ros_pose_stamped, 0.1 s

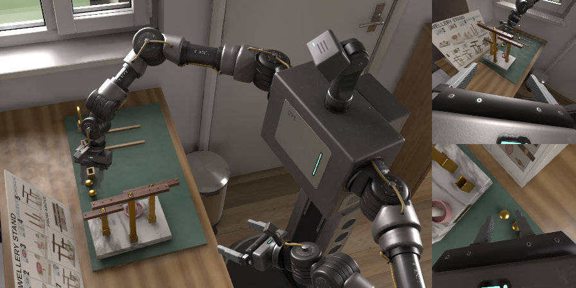R 632 -379 73, 28 31 -91, 75 -66 0, 46. L 416 140 357, 33 -83 -46, -94 -30 -13, 110. Base. Camera 885 645 1503, -38 -53 -76, -87 49 9
right_pose: {position: {x: 0.6320, y: -0.3791, z: 0.0733}, orientation: {x: -0.891, y: -0.400, z: -0.195, w: 0.089}}
right_gripper: {position: 0.0457}
left_pose: {position: {x: 0.4160, y: 0.1403, z: 0.3567}, orientation: {x: 0.670, y: -0.530, z: 0.450, w: 0.260}}
left_gripper: {position: 0.1100}
base: {forward: 0.0000, left: 0.0000, turn_left: 0.000}

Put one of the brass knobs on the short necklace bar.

right_pose: {position: {x: 0.6324, y: -0.3777, z: 0.0701}, orientation: {x: -0.892, y: -0.399, z: -0.196, w: 0.088}}
left_pose: {position: {x: 0.4156, y: 0.1406, z: 0.3568}, orientation: {x: 0.670, y: -0.530, z: 0.450, w: 0.261}}
